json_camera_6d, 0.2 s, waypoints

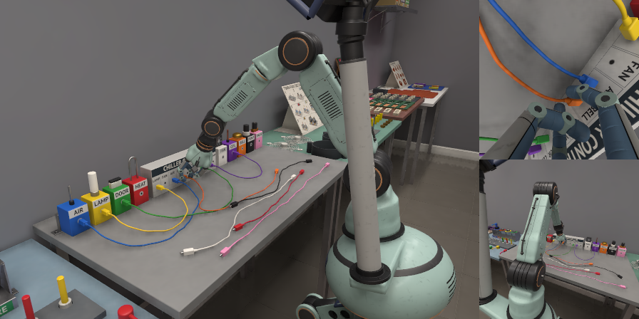R -178 68 1263, -39 74 55, -73 -62 31, 29, tips 0 28 102, 17 10 146, -16 10 146. Base. Camera 1354, 1 -94 -34
{"arm": {"position": [-0.178, 0.068, 1.263], "rotation": [-0.565, 0.279, -0.777, -0.725, -0.616, 0.306], "gripper": 0.029, "thumb": [0.000, 0.028, 0.102], "index": [0.017, 0.010, 0.146], "middle": [-0.016, 0.010, 0.146]}, "base": [0.000, 0.000, 0.000]}

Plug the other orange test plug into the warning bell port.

{"arm": {"position": [-0.172, 0.052, 1.255], "rotation": [-0.579, 0.275, -0.767, -0.717, -0.621, 0.318], "gripper": 0.028, "thumb": [0.000, 0.028, 0.102], "index": [0.017, 0.010, 0.146], "middle": [-0.016, 0.010, 0.147]}, "base": [0.000, 0.000, 0.000]}
